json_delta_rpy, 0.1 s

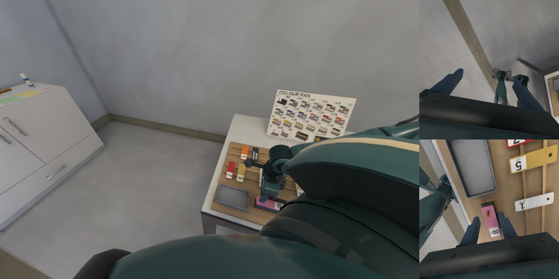R 203 -369 98, 0 0 -100, 59 -80 0, 41. L 405 340 400, 0 0 -100, 0 -100 0, 110. Base. Head -35 41. Camera 98 -47 612, 62 -43 -66, -57 -82 0

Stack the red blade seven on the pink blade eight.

{"right": {"position": {"x": 13.8, "y": -2.4, "z": 3.0}, "rotation": {"roll": -0.1, "pitch": 0.3, "yaw": -4.6}}}
